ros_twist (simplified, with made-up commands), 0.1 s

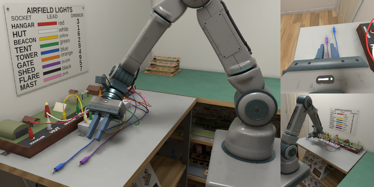R 502 215 58, 8 77 -63, 99 -11 0, 21. Base. Camera 138 847 426, 31 -90 -31, -94 -33 0

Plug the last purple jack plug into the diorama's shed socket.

twist: {linear: {x: -0.006, y: 0.012, z: -0.014}, angular: {x: 0.04, y: -0.03, z: -0.01}}
gripper: {position: 0.021}
cmd_vel: {linear: {x: 0.000, y: 0.000}, angular: {z: 0.00}}
